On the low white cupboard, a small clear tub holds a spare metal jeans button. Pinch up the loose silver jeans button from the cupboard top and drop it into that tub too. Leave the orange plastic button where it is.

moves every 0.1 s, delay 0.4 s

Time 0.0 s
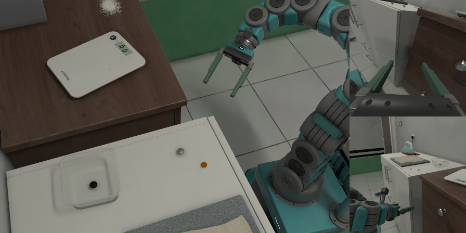C551 R530707448450542424415490551080e619668475

hold
R499494495
R498485488500500500492
R497474479
R495465472500501500484
R493461469501501500500
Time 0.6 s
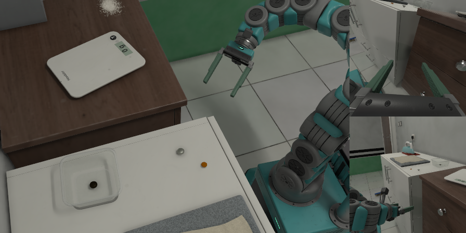C551 R530707448450542424415490551080e619668475

R492461468501501499492
R490462466500502499500
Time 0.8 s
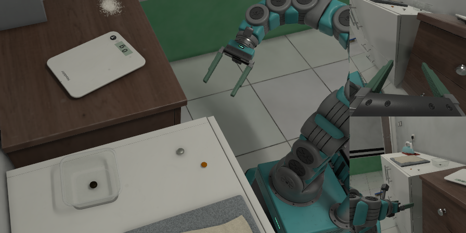C551 R530703445450542425415490551077e619667473

R488464465500502499492
R486467464501503498500
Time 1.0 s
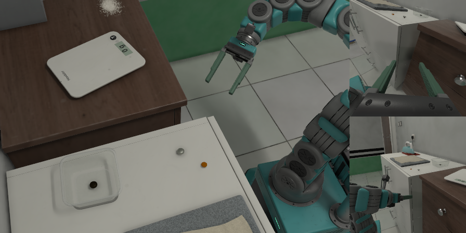C551 R529694438449543425415490552064e619662468

R484470462502504497493
R482475460503505496500
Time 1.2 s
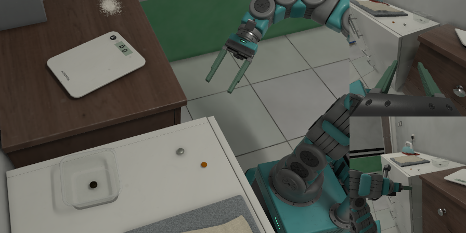C551 R527686431449544426415490552056e619657462

R479481459504506495500
R483488469503505496500e490487471
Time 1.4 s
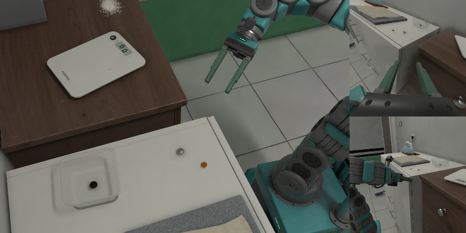C551 R524678423449546427416491554048e617651456

R492495487e497497495
Re502503509
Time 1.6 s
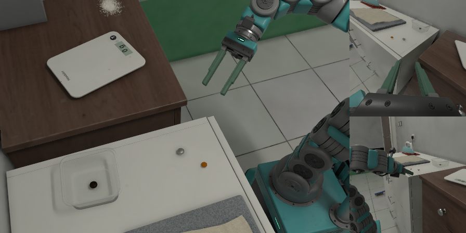C551 R521672415448549430418492556041e615646448

Re503504512
R493499491501503498492
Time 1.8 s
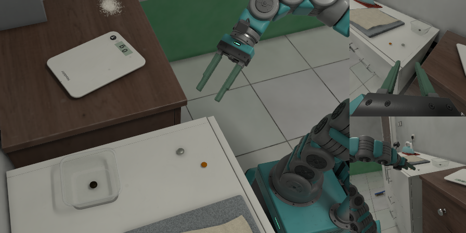C551 R516669406447554434420493559041e612641438

R484499473504506494500
R478502461507509491500e480486456
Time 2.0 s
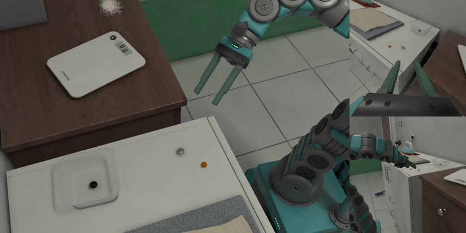C551 R516668404447554435420494560041e611640436

R477505459508511489500e478489460
R481507462507510489500e478492466
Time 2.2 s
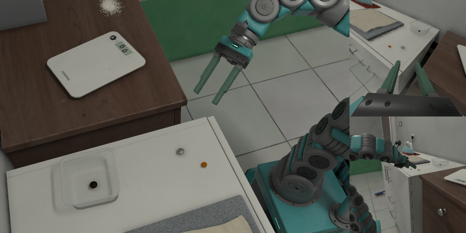C551 R515668404447554435421494561041e611640439

R485507467506509491500e480494472
R489506475505508493500e484497477
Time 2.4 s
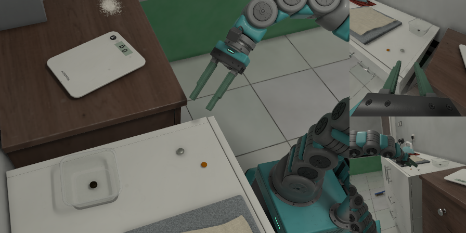C551 R511668397446560441424496565033e609638432

R492505482503505495500e488499482
R495503489502503497500e492499489
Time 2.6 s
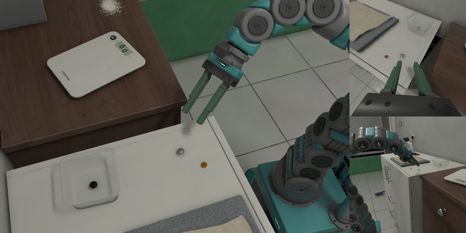C551 R506669388448568449429498571033e603635423

R498501495501502498500
R499500498
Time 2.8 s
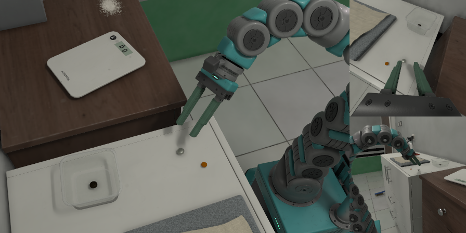C551 R503671381449574456434499575033e599634417

hold
hold
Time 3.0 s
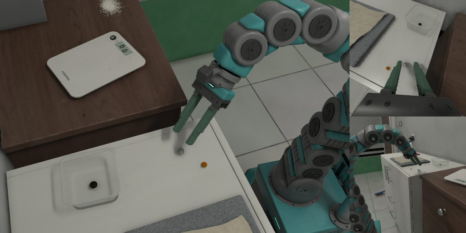C551 R502672378450577459436500577033e596633412

hold
hold
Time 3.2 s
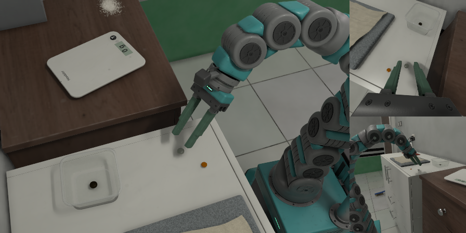C551 R502672377451578461437500578033e594633411

hold
hold
hold
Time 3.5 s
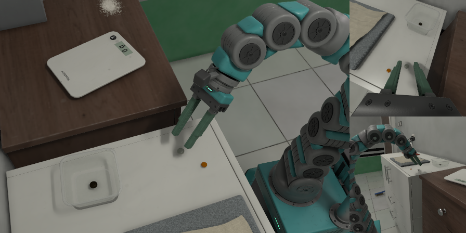C551 R501672377451578461437500578033e594633410

R500499502
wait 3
R498504499
R497510498
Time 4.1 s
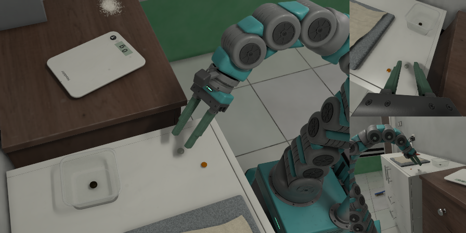C551 R501672377451577460437500578033e594633411

R498515497e500504501
R498517498e501504502
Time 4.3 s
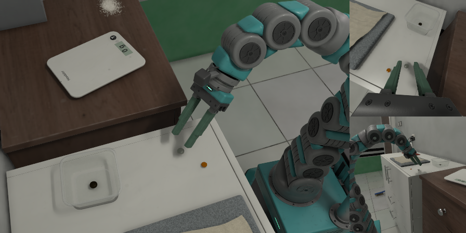C551 R501672377451577460437500578033e594633411

R498514499e501504500
R499512500e501503499
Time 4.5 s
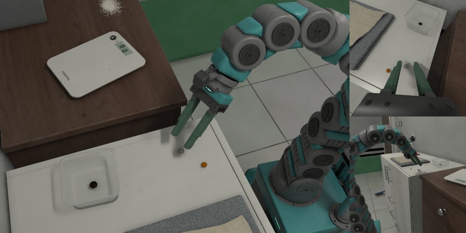C551 R501673376451577461437500578033e594633411

R500509501e501502500
R500505501
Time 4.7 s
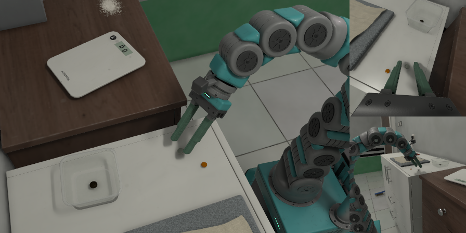C551 R501677376451578460437500578033e594634411

hold
hold
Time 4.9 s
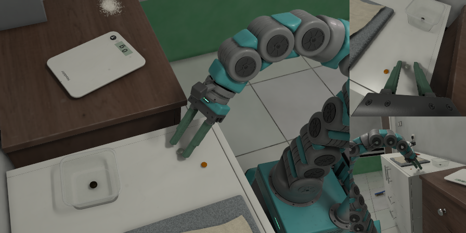C551 R500680375451577460437500578033e594635411

R499500501500500500467
hold
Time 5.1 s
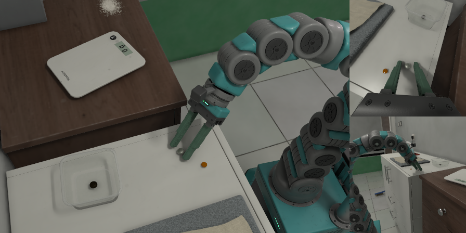C551 R500682375451578460437500578033e595635411

hold
hold
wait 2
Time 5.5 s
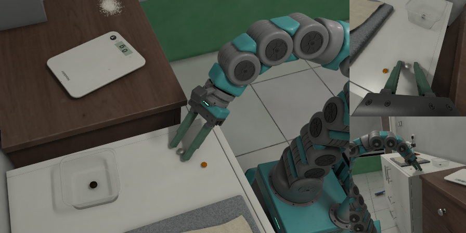C551 R500682375451577460437500578033e595636411

hold
hold
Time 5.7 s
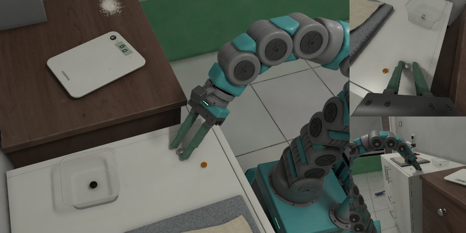C551 R500682375451577460437500578022e595636411

R499499500
R499494500
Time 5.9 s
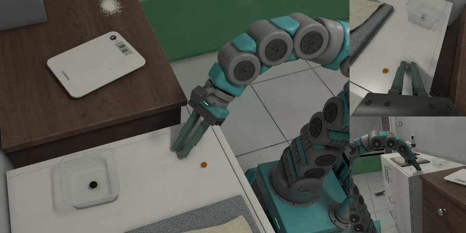C551 R500682375451577460437500578015e595636411

R499488500
R496480499500501500500
R492474497499502500500
R485472494499503501500
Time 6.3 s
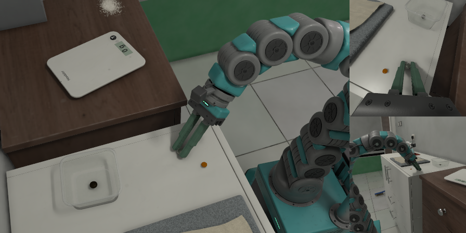C551 R500682375451578461437500578015e594636411

R478473491499505501500
R474481489499505501500
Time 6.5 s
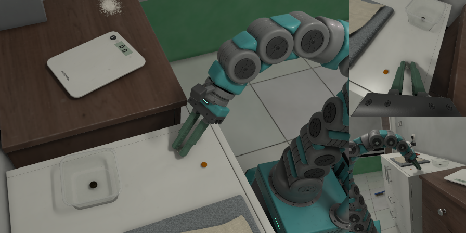C551 R500679375450577461437500578015e594635410

R474489489499505501500
R480493491499504501500
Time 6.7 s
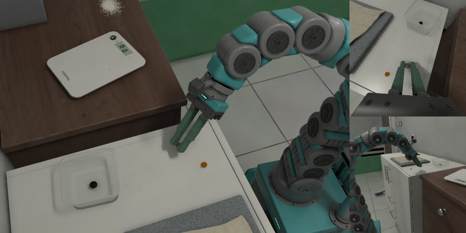C551 R498674374450578461439500579015e592634409

R485498494499503501500
R493499497
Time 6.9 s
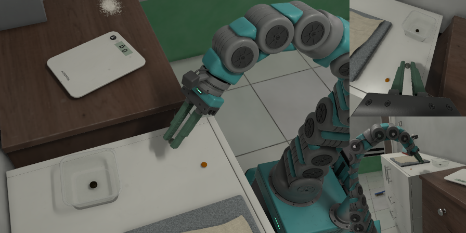C551 R494668372448577463442500581015e587632407

hold
hold
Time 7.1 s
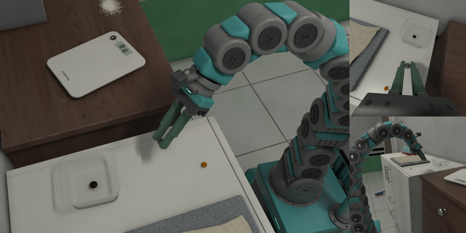C551 R488665370447577465445500583015e581632404

hold
hold
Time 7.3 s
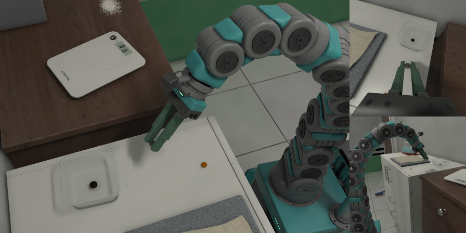C551 R485665368446577466446500584015e578633403

hold
R489497496
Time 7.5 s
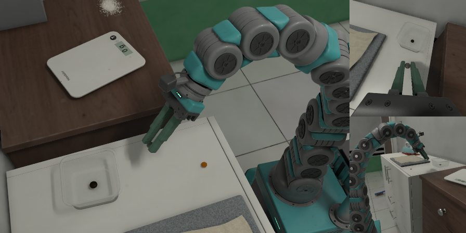C551 R484665368445576466447500585015e578633403

R478496489500498500500
R467499483500496500500
R460501480499496501500
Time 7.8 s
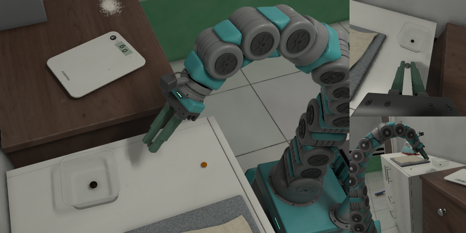C551 R484665368445576466447500585015e578633403

R458505478498495502500
R459510478498495502500
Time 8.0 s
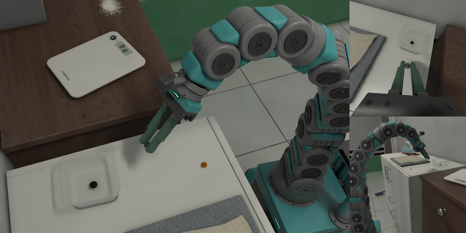C551 R481664366445576466447500585015e576633402

R462517480498495502500
R467524482498496502500
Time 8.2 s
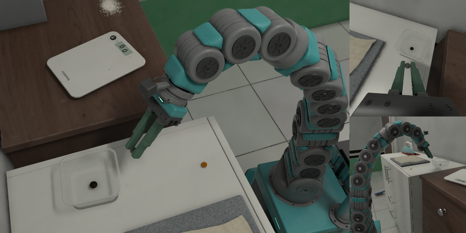C551 R474664362447577464444499583015e567634402

R477525486
R486523490
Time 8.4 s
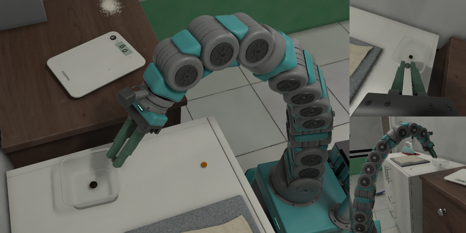C551 R464665357447576462441500581015e556637401

R492518495
R495512497499500501510
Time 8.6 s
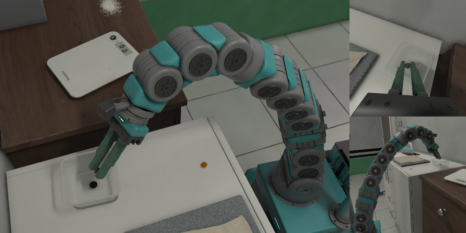C551 R456670353448575459438500579015e547641400

hold
hold
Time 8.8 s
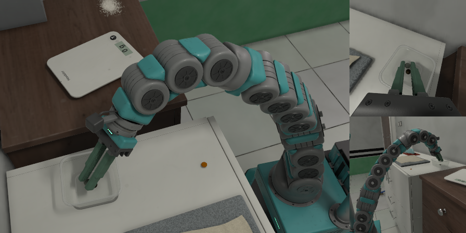C551 R451675350448574458437500578015e542643398

hold
hold
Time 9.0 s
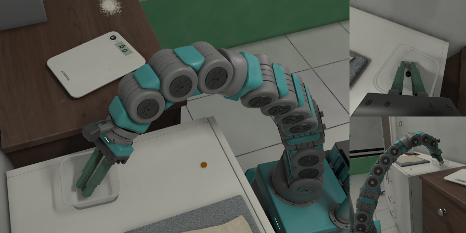C551 R449679349448574458438500578015e542645397

R502493502
R504484504
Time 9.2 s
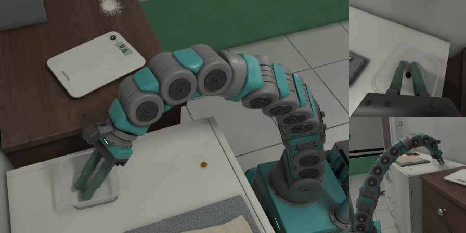C551 R449680348447574457437500578024e542645397

R508474507
R511466509500500500540
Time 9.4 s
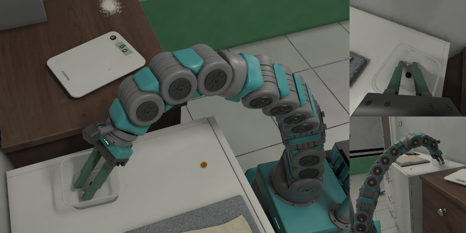C551 R449680348447574458437500578025e542645397

R514465512500500500540
R515467514500500500540
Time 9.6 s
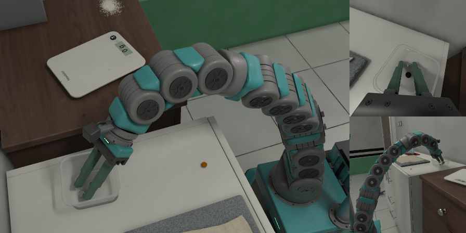C551 R450678349447574458437500578025e542645397

R515474514500500499540
R512481511500500499540
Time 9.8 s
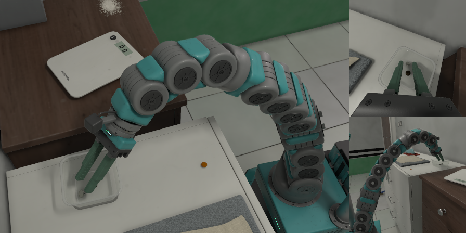C551 R452672350447574458437500578025e542644398

R507489506500500500535
hold
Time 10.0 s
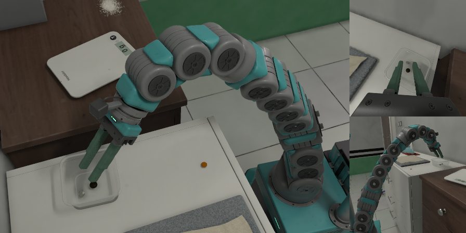C551 R455664353447574458438500578031e542642400

hold
hold
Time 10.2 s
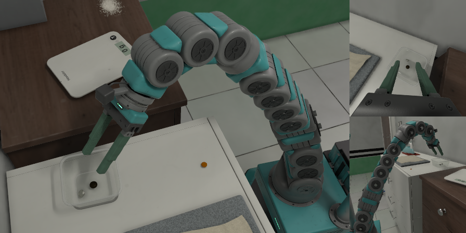C551 R458659355447574458438500578049e541641403

hold
hold
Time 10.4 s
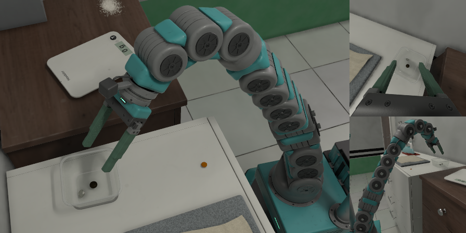C551 R459658356447574458438500578067e541641404

hold
hold
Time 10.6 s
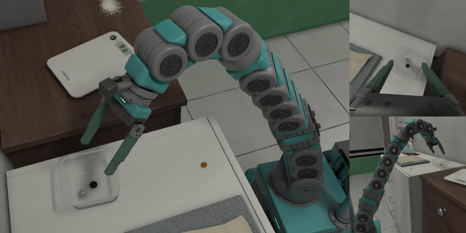C551 R459658356447574458438500578079e541641404

R502498501
hold
R501498501
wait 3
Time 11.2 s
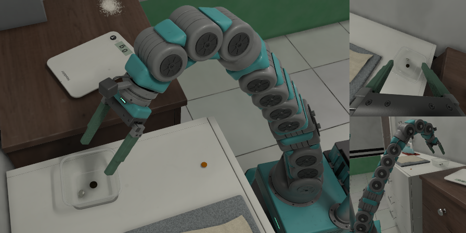C551 R459658356447574458438500578079e541641404

hold
hold
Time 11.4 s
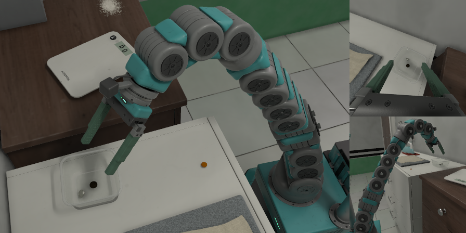C551 R459657356447574458438500578079e541641404

hold
hold
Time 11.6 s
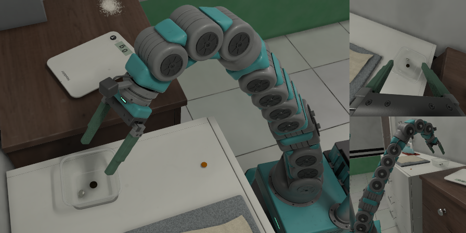C551 R459657356447574458438500578079e541641404

hold
hold
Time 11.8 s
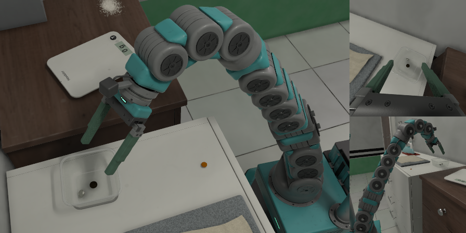C551 R459657356447574458438500578079e541641404

hold
hold
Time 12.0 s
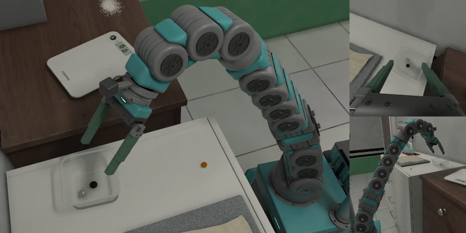C551 R459657356447574458438500578079e541641404

hold
hold
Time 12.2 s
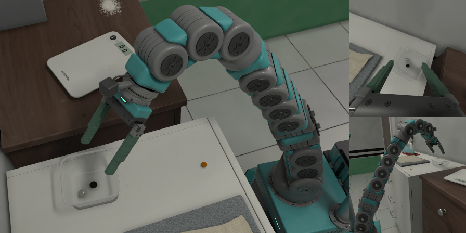C551 R459657356447574458438500578079e541641404

done
